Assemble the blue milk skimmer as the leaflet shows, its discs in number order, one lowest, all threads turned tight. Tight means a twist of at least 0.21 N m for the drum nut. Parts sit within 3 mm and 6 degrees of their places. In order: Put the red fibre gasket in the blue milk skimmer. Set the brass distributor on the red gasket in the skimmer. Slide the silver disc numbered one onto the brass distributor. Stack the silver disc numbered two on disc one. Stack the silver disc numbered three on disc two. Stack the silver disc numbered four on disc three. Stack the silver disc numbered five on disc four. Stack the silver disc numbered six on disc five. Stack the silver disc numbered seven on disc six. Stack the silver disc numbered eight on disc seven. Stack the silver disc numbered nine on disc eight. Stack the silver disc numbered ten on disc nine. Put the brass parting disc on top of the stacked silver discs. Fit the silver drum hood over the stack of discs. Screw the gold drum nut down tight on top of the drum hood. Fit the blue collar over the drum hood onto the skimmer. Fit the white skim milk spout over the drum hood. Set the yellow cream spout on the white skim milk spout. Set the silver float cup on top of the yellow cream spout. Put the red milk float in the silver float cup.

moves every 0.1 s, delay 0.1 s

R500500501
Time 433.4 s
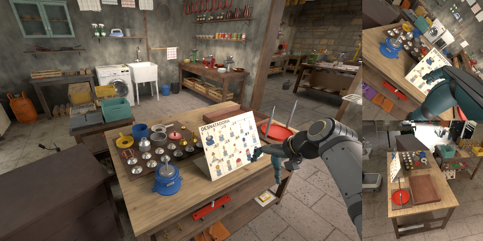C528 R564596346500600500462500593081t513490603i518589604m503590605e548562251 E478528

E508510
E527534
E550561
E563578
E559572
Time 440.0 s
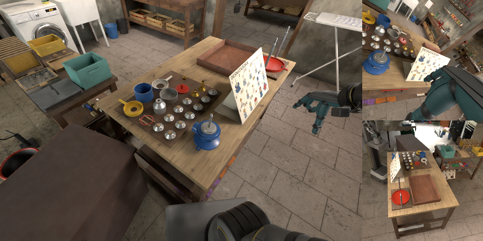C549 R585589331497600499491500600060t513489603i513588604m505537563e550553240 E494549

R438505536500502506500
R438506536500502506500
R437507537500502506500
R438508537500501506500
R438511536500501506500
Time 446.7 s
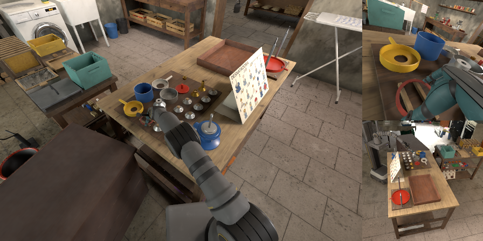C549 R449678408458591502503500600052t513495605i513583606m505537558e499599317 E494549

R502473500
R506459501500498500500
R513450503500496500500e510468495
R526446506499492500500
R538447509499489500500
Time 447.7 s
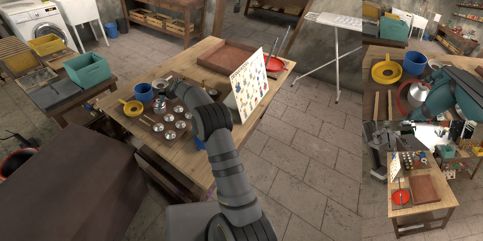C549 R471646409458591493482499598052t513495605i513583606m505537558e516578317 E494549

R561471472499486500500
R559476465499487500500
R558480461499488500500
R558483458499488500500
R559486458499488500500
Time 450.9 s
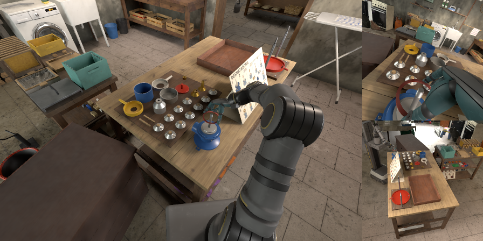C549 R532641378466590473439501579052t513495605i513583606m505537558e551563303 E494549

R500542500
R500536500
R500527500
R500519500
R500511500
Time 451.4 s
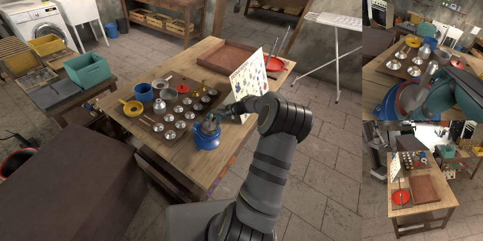C549 R532656378466590473439500579052t513495605i513583606m505537558e554569309 E494549

hold
hold
hold
Rt500502500
Rt500501500i500499500
Rt500499500i500501500
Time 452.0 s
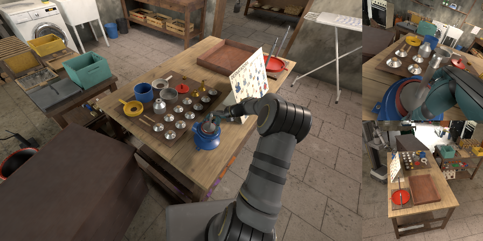C549 R532658378466590473439500579052t513495605i513582606m505537558e554570310 E494549

Rt500499500i500502499
Rt500498500i500502500
Ri500502499
Rt500498499i500502499m500500502
Ri500503499m500500503
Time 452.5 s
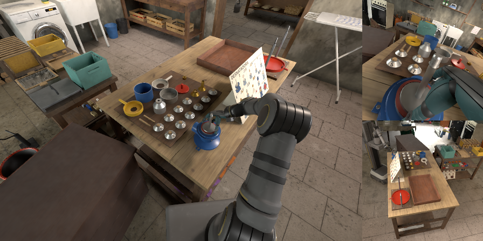C549 R532658378466590474439500579056t513492604i513585605m505537558e554570310 E494549

Rt500498499m500500504
hold
Rt500499500i500501500
Rm500500501
hold
hold
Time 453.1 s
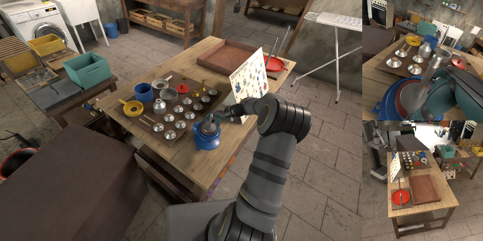C549 R532658378466590474439500579060t513490603i513588604m505537562e554570310 E494549

R500498500
R500487500
R500474500
R500459500
R500449500
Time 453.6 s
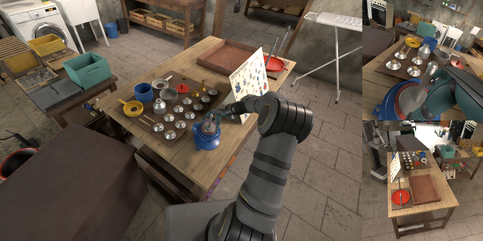C549 R532654378466590474439500579060t513490604i513588604m505537562e553569309 E494549

R501443501
R501441501500501500500
R502439503500504500500
R502438505500508500500
R504435509499513500500
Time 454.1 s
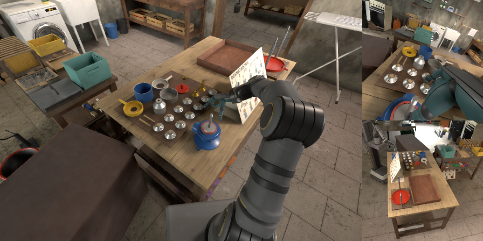C549 R533631379466591475441500581060t513490604i513588604m505537562e550561301 E494549

R504435511499516501500
R505443512500516501500
R504455510500514501500
R503472507
R501486503500505500500
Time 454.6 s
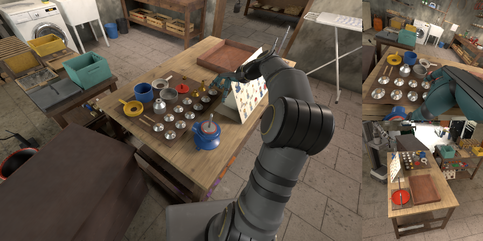C549 R534608383461590482458501591060t513490604i513588604m505537562e546555295 E494549

hold
hold
hold
hold
B500498501
B500494503
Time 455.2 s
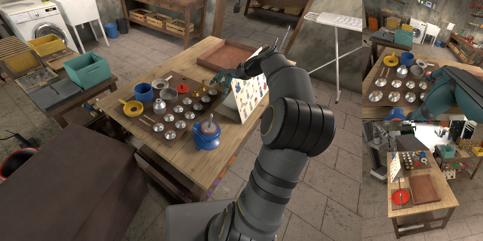C549 R534606383460590483461500592060t513490604i513588604m505537562e545555294 E494549

B500488505
B500483507
B501479510
B501474512
B501469514
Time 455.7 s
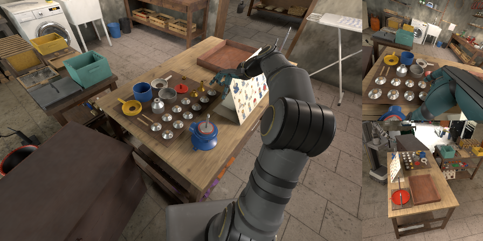C549 R534606383460590483461500592060t513490604i513588604m505537562e544555293 E494549

B501464516
B501460518
R501500501 B501456520
B502452522
B502448524
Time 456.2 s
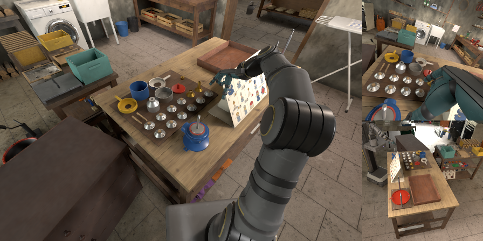C549 R534606383461590483461500592060t513490604i513588604m505537562e543555293 E494549

B502444525
B502440527
B502437528
B503434530
B503432531
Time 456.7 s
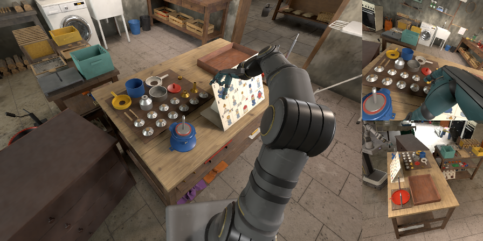C549 R534606383460590483461500592060t513490604i513588604m505537562e542555293 E494549

B503429532
B503427533
B503424534
B503423535
B504422536
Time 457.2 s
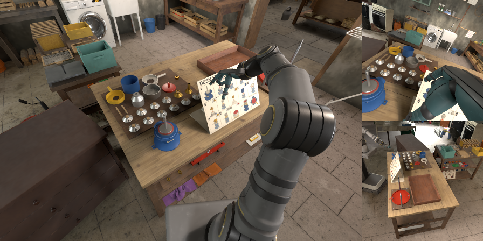C549 R534606383461590483461501592060t513490604i513588604m505537562e542555293 E494549

B504421536
B504420536
B504419537
B504419537
B503420536
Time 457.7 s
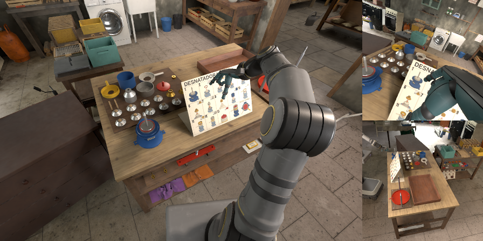C549 R534606384460590483461500592060t513490604i513588604m505537562e542555293 E494549

B503420536
B504421536
B504422536
B504424535
B503425534
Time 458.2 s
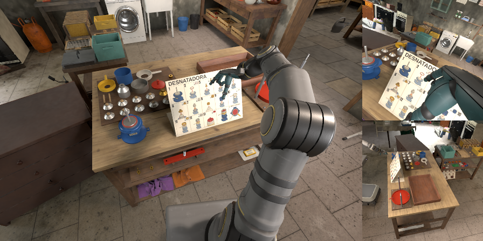C549 R534606383460590483461500592060t513490604i513588604m505537562e542555293 E494549

B503427533
B503429532
B503432531
B502435529
B502438528
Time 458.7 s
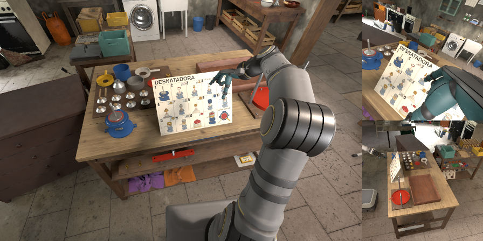C549 R534606383460590483461500592060t513490604i513588604m505537562e542555293 E494549

B502441527
B502445525
B502449523
B502453521
B502456520
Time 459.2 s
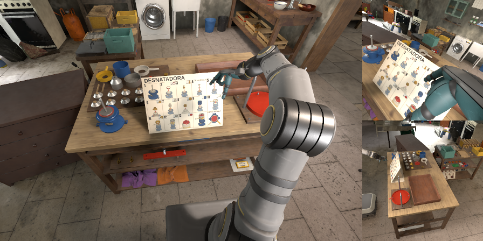C549 R534606383460590483461500592060t513490604i513588604m505537562e543555293 E494549

B501461518
B501465516
B501470513
B501475511
B500480509
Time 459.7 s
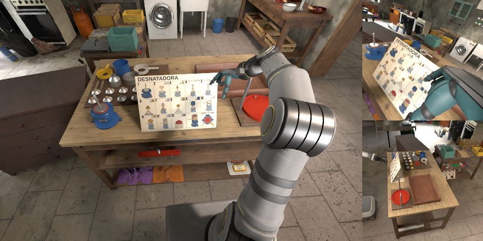C549 R534606383460590483461500592060t513490604i513588604m505537562e544555293 E494549

B500485507
B500490505
B500495503
B500497501
B500495502
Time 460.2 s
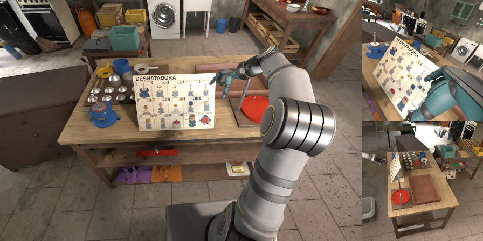C549 R534606383460590483461500592060t513490604i513588604m505537562e545555294 E494549

B500491504
B500486506
B501481508
B501476510
B501472513
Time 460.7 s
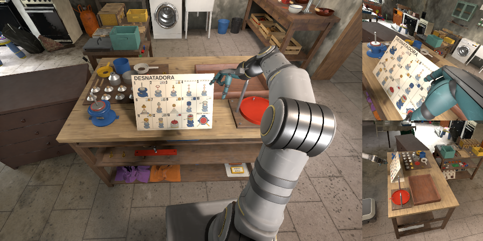C549 R534606384461590483461500592060t513490604i513588604m505537562e544555294 E494549

B501467515
B501462517
B501458518
B501454520
B501450522
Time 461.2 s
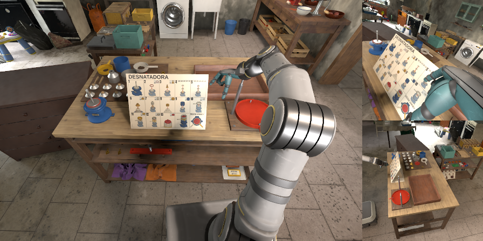C549 R534606383460590483461500592060t513490604i513588604m505537562e543555293 E494549

B502447524
B502443525
B502440526
B502436528
B503433529
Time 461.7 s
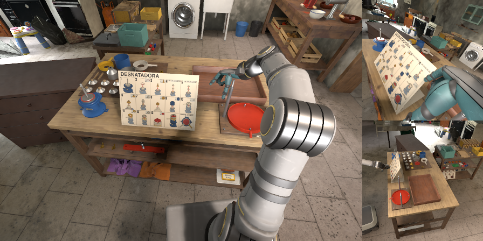C549 R534606383460590483461500592060t513490604i513588604m505537562e542555293 E494549

B503430531
B503429532
B503427533
B504424533
B504422534
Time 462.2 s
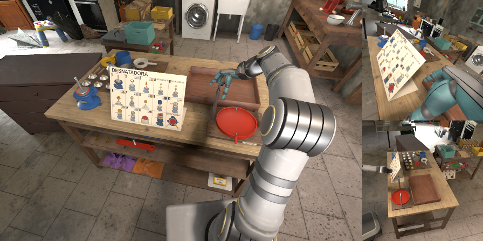C549 R534606384461590483461500592060t513490604i513588604m505537562e542555293 E494549

B503421534
B503421535
B504420535
B504420536
B504419536
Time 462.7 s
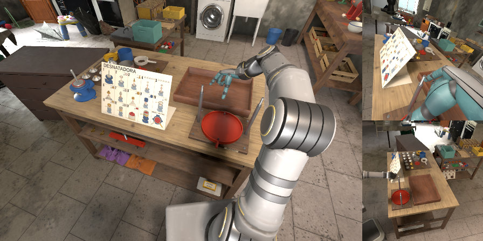C549 R534606384460590483461500592060t513490604i513588604m505537562e542555293 E494549

B503419536
B503420535
B503421535
B504422534
B504423534
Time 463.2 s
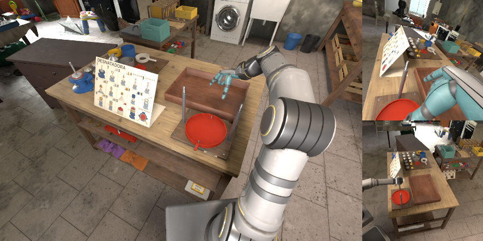C549 R534606384460590483461500592060t513490604i513588604m505537562e542555293 E494549

B503425533
B503426532
B503429531
B503431530
B503434529
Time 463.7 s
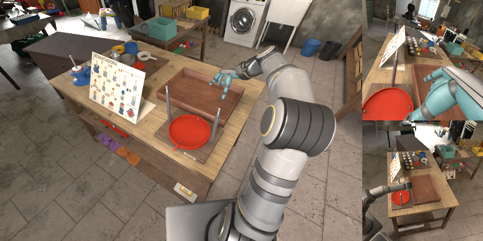C549 R534606383460590483461500592060t513490604i513588604m505537562e542555293 E494549

B503437528
B502441527
B502444525
B502447523
B502451521
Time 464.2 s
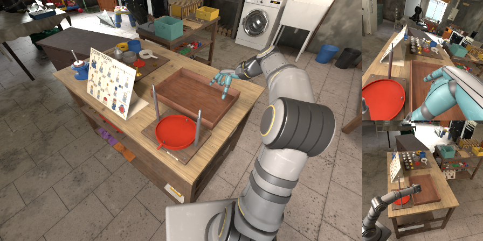C549 R534606384460590483461500592060t513490604i513588604m505537562e543555293 E494549

B501455520
B501459518
B501463516
B501468514
B500473512
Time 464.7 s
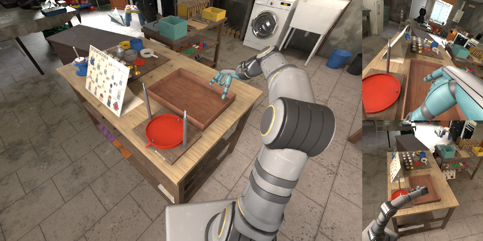C549 R534606383460590483461500592060t513490604i513588604m505537562e543555293 E494549

B500477510
B500482508
B501487506
B501492504
hold
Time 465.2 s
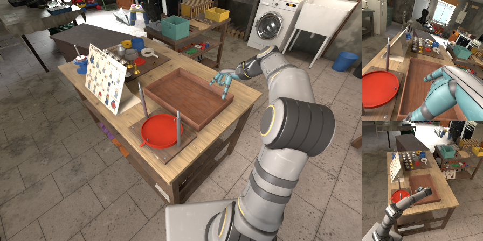C549 R534606383460590483461500592060t513490604i513588604m505537562e544555294 E494549

B500498501
B500496502
B501492504
B502488506
B503484508
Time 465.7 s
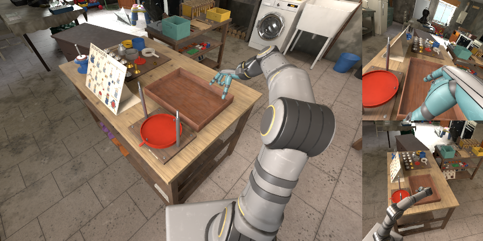C549 R534606384461590483461500592060t513490604i513588604m505537562e545555294 E494549

B503481510
B504478512
B505474514
B506471516
B506467517
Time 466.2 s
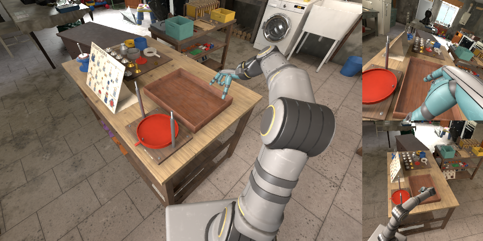C549 R534606383461590483461500592060t513490604i513588604m505537562e544555293 E494549

B506464519
B507461521
B508458522
B509455523
B509452525
